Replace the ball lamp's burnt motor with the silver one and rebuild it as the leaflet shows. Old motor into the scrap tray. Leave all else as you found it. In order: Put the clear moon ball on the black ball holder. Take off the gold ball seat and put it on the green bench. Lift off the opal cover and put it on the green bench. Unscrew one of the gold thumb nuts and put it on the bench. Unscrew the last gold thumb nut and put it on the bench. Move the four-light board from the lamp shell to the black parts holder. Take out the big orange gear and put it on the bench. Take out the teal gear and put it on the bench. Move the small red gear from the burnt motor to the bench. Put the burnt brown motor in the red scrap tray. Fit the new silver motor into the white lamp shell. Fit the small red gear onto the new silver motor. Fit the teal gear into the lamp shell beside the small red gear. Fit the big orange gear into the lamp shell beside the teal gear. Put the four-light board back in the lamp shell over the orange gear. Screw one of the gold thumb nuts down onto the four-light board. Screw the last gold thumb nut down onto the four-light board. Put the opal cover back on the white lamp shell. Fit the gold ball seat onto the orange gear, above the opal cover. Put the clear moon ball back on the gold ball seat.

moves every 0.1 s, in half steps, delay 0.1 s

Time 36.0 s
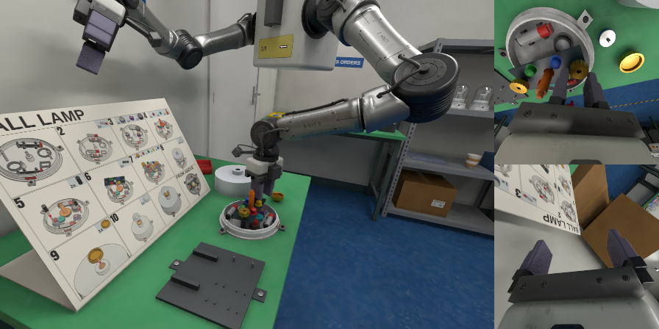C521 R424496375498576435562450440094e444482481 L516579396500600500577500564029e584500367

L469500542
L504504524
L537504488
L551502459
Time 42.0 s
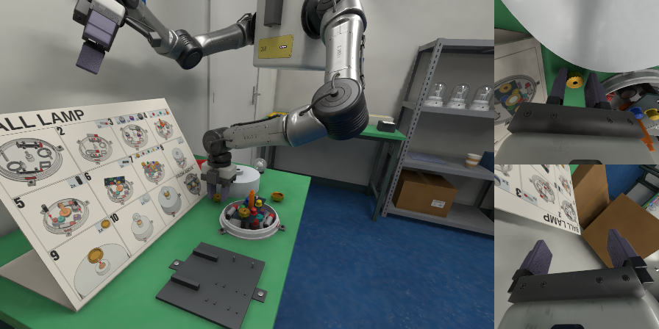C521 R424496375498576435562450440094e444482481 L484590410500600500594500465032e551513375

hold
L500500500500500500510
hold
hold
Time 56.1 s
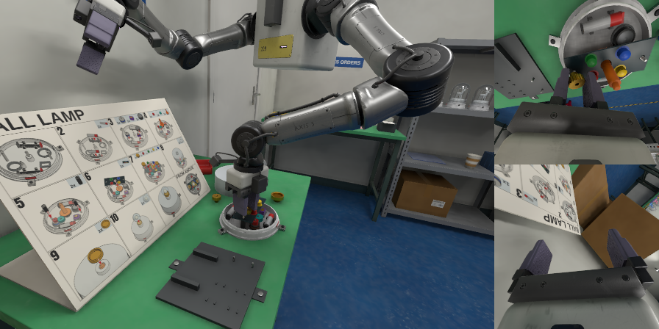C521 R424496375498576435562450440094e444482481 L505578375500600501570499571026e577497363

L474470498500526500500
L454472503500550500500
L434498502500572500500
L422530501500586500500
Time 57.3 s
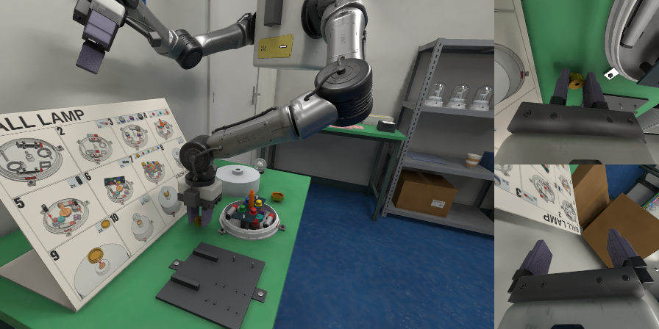C521 R424496375498576435562450440094e444482481 L476589375500600500594500465026e548505369

L500504500500500500506
hold
hold
hold
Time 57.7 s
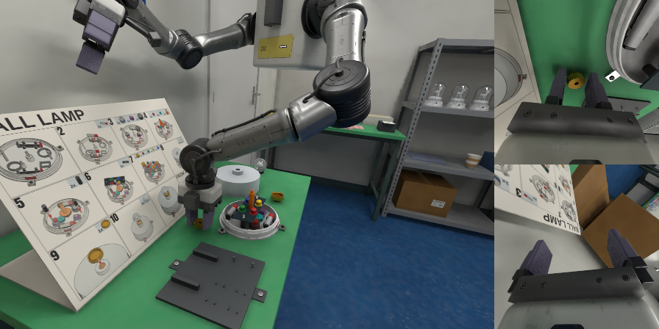C521 R424496375498576435562450440094e444482481 L476590375500600500594500465036e548505369

hold
hold
hold
L500484500
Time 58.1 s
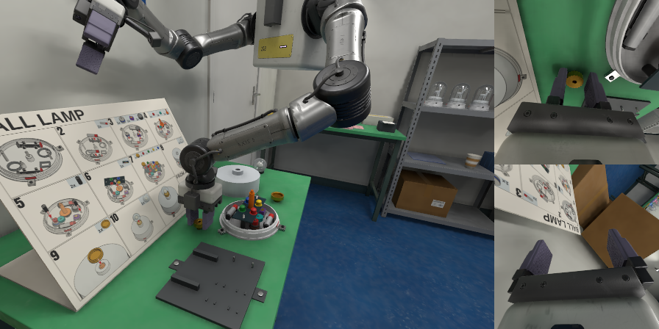C521 R424496375498576435562450440094e444482481 L477590375500600500594500465032e548505369

L502468502500500500533
L514452505
L531444510
L549442517
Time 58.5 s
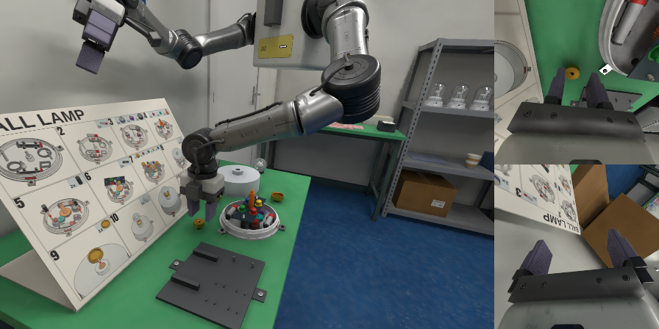C521 R424496375498576435562450440094e444482481 L479583376500600500594500465041e551503367

L560448522
L566452526
L566452526e557462478
L566452524e555460480
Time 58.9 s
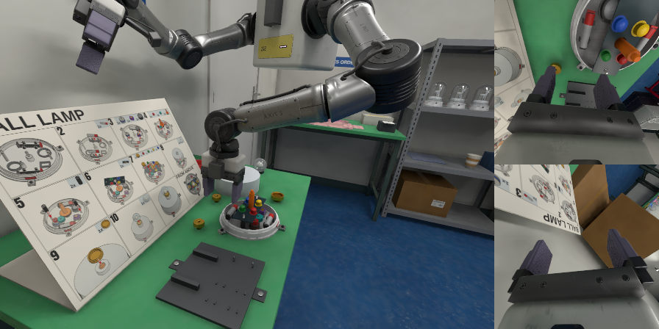C521 R424496375498576435562450440094e444482481 L491571381499600500594500465065e563496362

L566458524e553464487
L566490526
L562530524
L539564516
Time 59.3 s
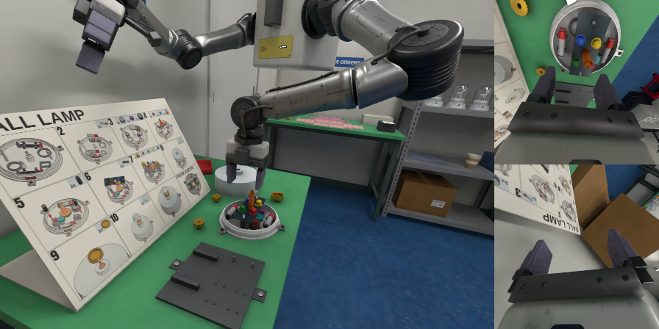C521 R424496375498576435562450440094e444482481 L504565385499600500594500465065e575489359

L512580505
L498572500
L498554500
L502532500
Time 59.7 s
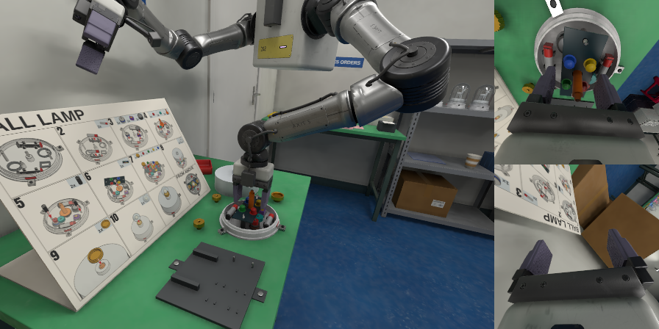C521 R424496375498576435562450440094e444482481 L508581387500600500594500465065e576495362

L500516500500500500483
L500506498
L500504500
hold
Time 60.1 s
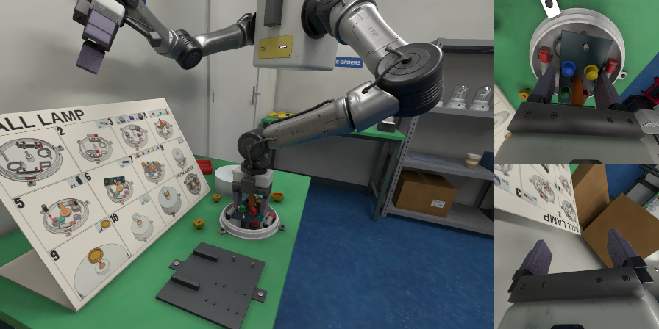C521 R424496375498576435562450440094e444482481 L509585387500600500594500465062e575497363

hold
hold
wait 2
L500490500
L500480500
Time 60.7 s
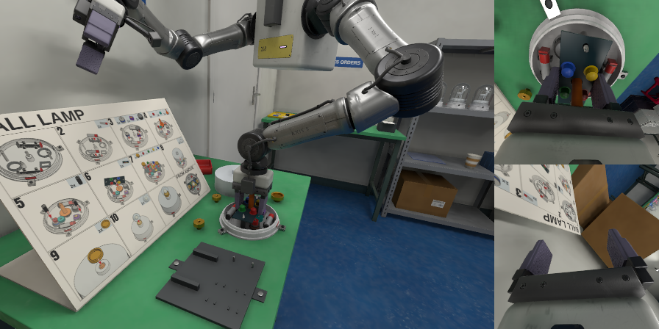C521 R424496375498576435562450440094e444482481 L509585387500600500594500465054e575497363

L500468500
L500458498
L498440500e507466484
L498428494
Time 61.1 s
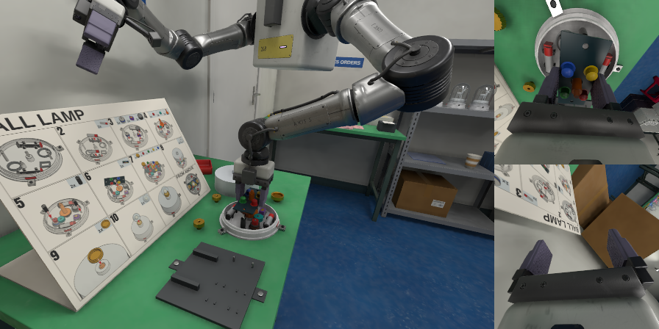C521 R424496375498576435562450440094e444482481 L509577387500600500594500465054e576494361

L486432475
L473448454
L460484436
L455518425
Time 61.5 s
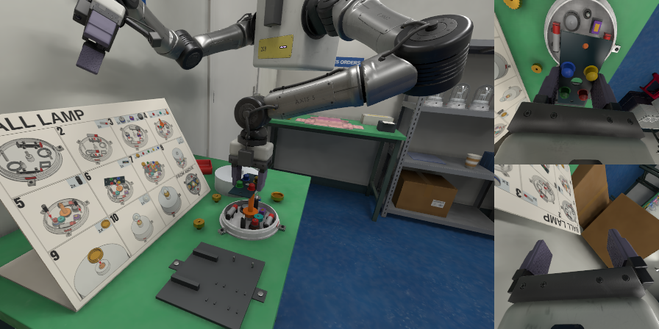C521 R424496375498576435562450440094e444482481 L505564381500600500594500465054e577487358

L453534421
L453534421
L451534419
L451534419
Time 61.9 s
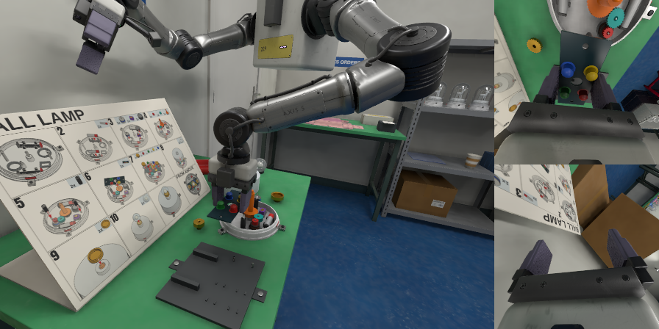C521 R424496375498576435562450440094e444482481 L495571364500600500594500465054e570490359

L453534419
L455534423e437518512
L460530432
L466524446
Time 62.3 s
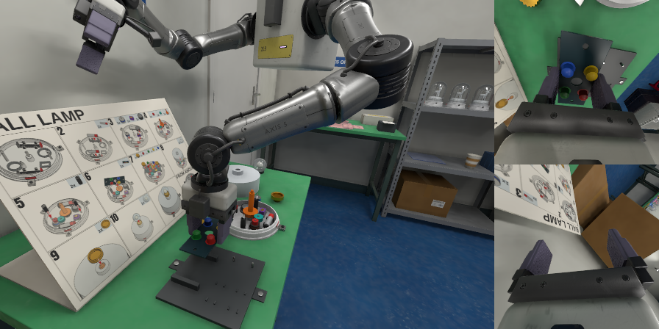C521 R424496375498576435562450440094e444482481 L485578347500600501594500465054e558494361

L480516465
L489508481
L495504492
L498502496
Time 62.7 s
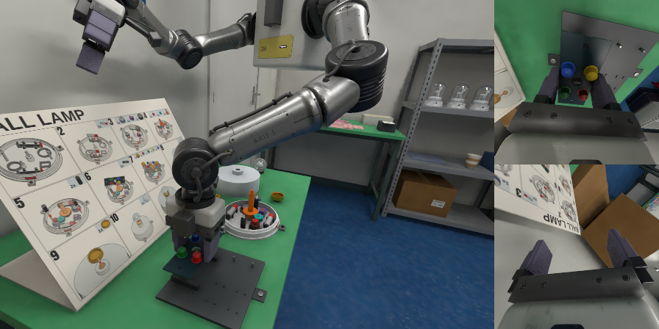C521 R424496375498576435562450440094e444482481 L481581340500600500594500465054e550497363

hold
hold
hold
L500514498
L500528498
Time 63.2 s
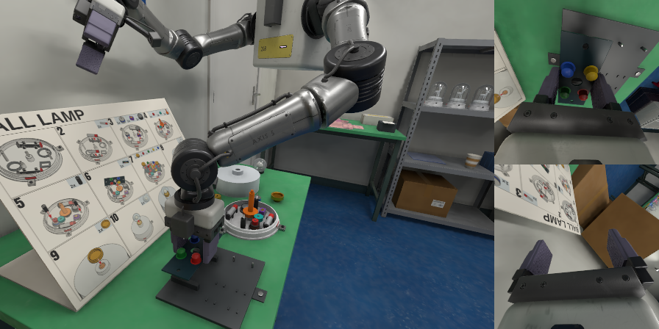C521 R424496375498576435562450440094e444482481 L481581340500600500594500465054e549497364

L500536500
L500534500
L502526500
L500516500500500500512
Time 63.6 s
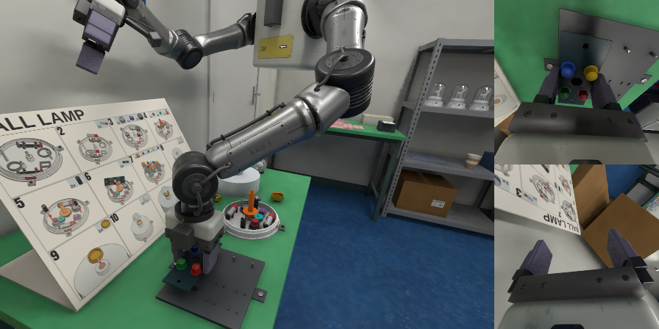C521 R424496375498576435562450440094e444482481 L481588339500600500594500465054e546500366

hold
hold
hold
hold
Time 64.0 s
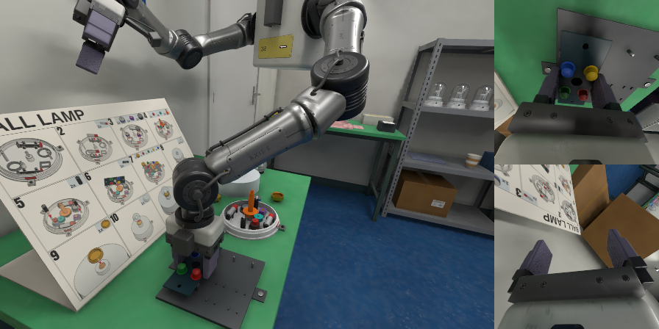C521 R424496375498576435562450440094e444482481 L481590339500600500594500465054e545502367

hold
hold
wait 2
L500490500
L500478500
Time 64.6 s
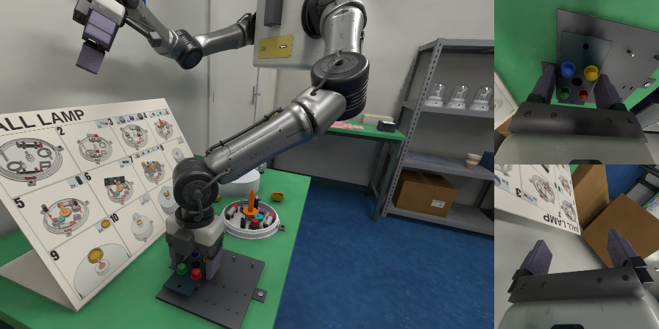C521 R424496375498576435562450440094e444482481 L481590339500600500594500465066e545502367

L500468498
L500460502500500500460
L509448519500500500460
L523440539500500500460e554462470
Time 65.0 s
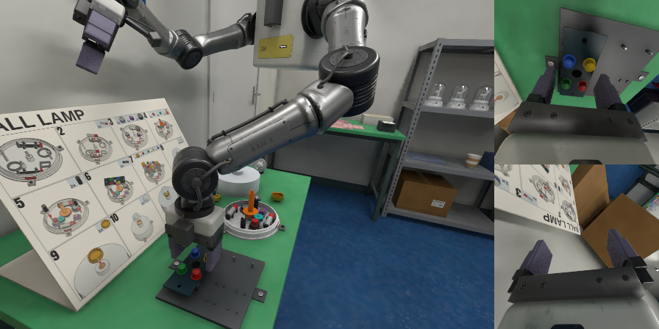C521 R424496375498576435562450440094e444482481 L481584340500600500594500465066e548499365

L538450560e564464474
L547464577e565472482
L552472589502500500468
L552472589
